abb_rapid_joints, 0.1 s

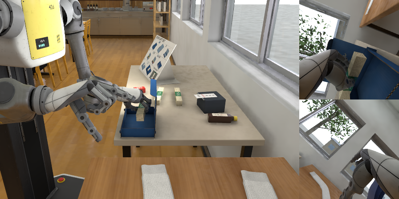R joints -10 57 -3 125 12 -15 35, 579 -401 301, 75 14 -64, 58 31 75, 74, tips 9 -10 133, 16 112 134, 7 47 80, -11 44 71. L joints 10 2 -54 101 -57 -101 41, 489 91 92, 19 61 -77, -95 -8 -30, 27, tips 15 -28 134, 26 -70 136, 7 -71 135, -11 -46 60. Torso joints 785. Base. Camera 810 -900 573, -25 89 -39, 96 28 0
T_ROB_R: MoveAbsJ [-10.5,57.3,-2.7,125.4,11.9,-15.1,34.7], vmax, fine, tool0;
T_ROB_R: g_MoveTo 73.9;
T_ROB_R: Set_thumb [8.7,-10.4,132.6];
T_ROB_R: Set_index [16.3,112.3,133.9];
T_ROB_R: Set_middle [6.6,47.0,80.0];
T_ROB_R: Set_ring [-10.8,43.8,71.2];
T_ROB_L: MoveAbsJ [9.6,1.9,-54.4,100.6,-57.3,-101.1,40.9], vmax, fine, tool0;
T_ROB_L: g_MoveTo 26.7;
T_ROB_L: Set_thumb [14.9,-27.9,133.8];
T_ROB_L: Set_index [25.9,-70.4,135.8];
T_ROB_L: Set_middle [7.4,-71.3,135.0];
T_ROB_L: Set_ring [-10.9,-46.2,60.2];
Set_torso [785.4];
Set_base [0.0,0.0,0.0];

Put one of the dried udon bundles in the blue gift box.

T_ROB_R: MoveAbsJ [-10.6,57.3,-2.7,125.5,11.8,-15.1,34.7], vmax, fine, tool0;
T_ROB_R: g_MoveTo 73.4;
T_ROB_R: Set_thumb [8.5,-10.6,133.4];
T_ROB_R: Set_index [16.3,111.6,134.7];
T_ROB_R: Set_middle [6.6,47.0,79.6];
T_ROB_R: Set_ring [-10.8,43.9,70.4];
T_ROB_L: MoveAbsJ [10.5,-0.3,-52.9,98.5,-55.5,-102.4,39.5], vmax, fine, tool0;
T_ROB_L: g_MoveTo 12.2;
T_ROB_L: Set_thumb [15.9,-49.9,127.7];
T_ROB_L: Set_index [24.1,-60.8,132.8];
T_ROB_L: Set_middle [5.9,-61.4,131.8];
T_ROB_L: Set_ring [-10.9,-45.4,60.8];
Set_base [0.1,0.0,0.0];
